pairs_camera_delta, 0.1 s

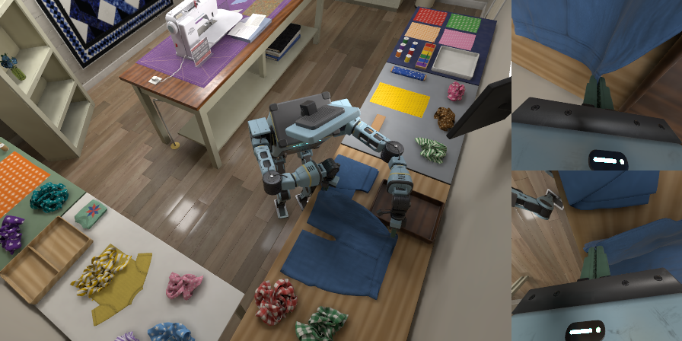R 400 101 1644, 8 57 82, 87 36 -34, 2. L 715 332 1496, 9 85 52, 49 -49 72, 3. Base. Camera 1576, -8 -56 -82

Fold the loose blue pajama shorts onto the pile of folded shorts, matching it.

R: position x=+0 y=+0 z=-3 rotation rx=+0.0 ry=+0.0 rz=+0.0 grip=+2 | L: position x=+1 y=-1 z=-1 rotation rx=+0.1 ry=+0.1 rz=-0.4 grip=-3 | base forward=+0 left=+0 turn_left=+0.0
